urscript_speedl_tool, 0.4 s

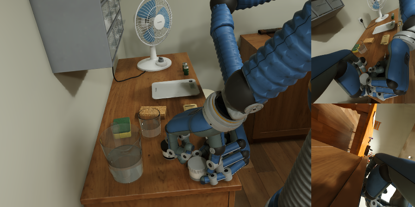R 79 562 559, -87 27 -41, 42 0 -91, 23, tips 27 41 198, 28 109 199, 11 72 101, -19 69 90. L 68 517 553, 0 100 0, 71 0 -71, 59, tips 27 -32 198, 42 -117 200, 11 -117 200, -18 -65 106. Camera 578, -5 50 87, 100 10 0

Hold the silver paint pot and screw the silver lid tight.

speedl(in_tool([0.000, 0.000, 0.000, 0.00, 0.00, 0.00]), a=5) # right
rq_move(241) # right
set_thumb([0.000, 0.000, 0.000]) # right
set_index([0.000, 0.000, 0.000]) # right
set_middle([0.000, 0.000, 0.000]) # right
set_ring([0.000, 0.000, 0.000]) # right
speedl(in_tool([0.000, 0.000, 0.010, 0.00, 0.01, 0.04]), a=5) # left
rq_move(198) # left
set_thumb([-0.001, -0.015, -0.002]) # left
set_index([-0.002, 0.019, -0.002]) # left
set_middle([0.000, 0.018, -0.001]) # left
set_ring([0.000, 0.000, 0.000]) # left
